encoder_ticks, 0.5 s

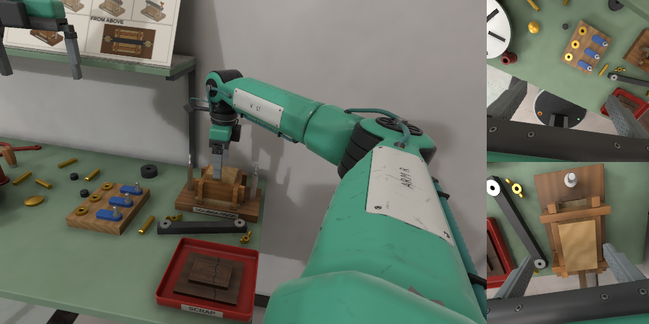R joints 86 41 -84 75 -94 92 -40, 707 -313 150, 0 -1 -100, 96 -27 0, 96. L joints 115 13 -100 64 114 -97 50, 684 47 374, 0 0 -100, 0 -100 0, 110. Torso joints 593. Camera 119 -240 503, 84 -19 -50, -17 -98 10
3022,2518,1090,2904,975,3097,1588,96,3354,2192,907,2775,3340,949,2623,110,593

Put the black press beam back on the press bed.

2995,2572,1087,3092,965,3086,1644,37,3354,2191,907,2773,3340,949,2622,110,592
